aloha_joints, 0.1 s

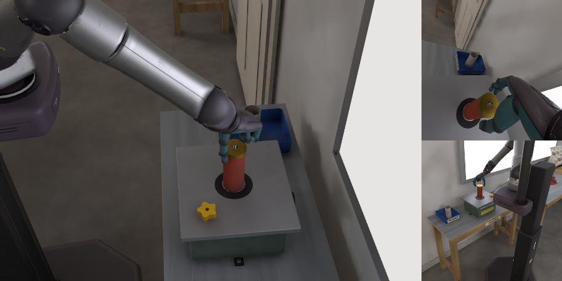R joints 55 56 36 97 16 24 -91, 541 -132 282, 0 0 -100, 74 67 0, 69, tips 14 4 125, 24 88 126, 6 88 125, -10 41 59, -21 40 53. Torso joints 874. Camera 338 -938 1098, 13 71 -69, 98 -19 -1
[0.953, 0.974, 0.629, 1.692, 0.282, 0.426, -1.588, 0.72, 0.014, 0.004, 0.125, 0.024, 0.088, 0.126, 0.006, 0.088, 0.125, -0.010, 0.041, 0.059, -0.021, 0.040, 0.053, 0.874]

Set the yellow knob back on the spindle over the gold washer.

[0.953, 0.974, 0.629, 1.691, 0.282, 0.426, -1.587, 0.72, 0.015, 0.005, 0.125, 0.024, 0.089, 0.125, 0.006, 0.089, 0.125, -0.010, 0.040, 0.064, -0.022, 0.039, 0.057, 0.874]
